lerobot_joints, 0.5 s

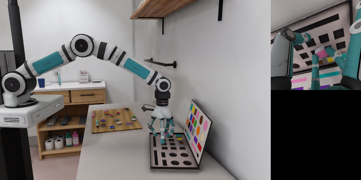R joints -8 56 67 0 58 -11, 731 90 58, -1 0 -100, 95 32 -1, 47, tips 0 -31 146, 108 -35 134, 20 25 146, -20 25 146, -104 -33 137. Torso joints 663. Base. Camera 717 -851 474, -12 97 -20, 99 12 -2
{"j1.pos": -7.6, "j2.pos": 56.0, "j3.pos": 66.5, "j4.pos": 0.1, "j5.pos": 57.8, "j6.pos": -11.3, "grip.pos": 30, "thumb_x.pos": 0.0, "thumb_y.pos": -30.7, "thumb_z.pos": 145.7, "index_x.pos": 107.9, "index_y.pos": -35.2, "index_z.pos": 133.7, "middle_x.pos": 19.9, "middle_y.pos": 25.2, "middle_z.pos": 146.4, "ring_x.pos": -19.7, "ring_y.pos": 25.0, "ring_z.pos": 146.3, "little_x.pos": -103.6, "little_y.pos": -33.4, "little_z.pos": 136.8, "t1.pos": 663.4, "forward.pos": 0.0, "left.pos": 0.0, "turn_left.pos": 0.0}

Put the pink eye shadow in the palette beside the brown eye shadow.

{"j1.pos": -2.9, "j2.pos": 70.7, "j3.pos": 41.0, "j4.pos": -0.2, "j5.pos": 68.2, "j6.pos": -2.3, "grip.pos": 29, "thumb_x.pos": 0.0, "thumb_y.pos": -30.6, "thumb_z.pos": 145.8, "index_x.pos": 108.1, "index_y.pos": -35.4, "index_z.pos": 133.7, "middle_x.pos": 18.3, "middle_y.pos": 24.6, "middle_z.pos": 146.1, "ring_x.pos": -18.2, "ring_y.pos": 24.7, "ring_z.pos": 146.0, "little_x.pos": -103.4, "little_y.pos": -33.2, "little_z.pos": 136.3, "t1.pos": 663.5, "forward.pos": 0.0, "left.pos": 0.0, "turn_left.pos": 0.0}
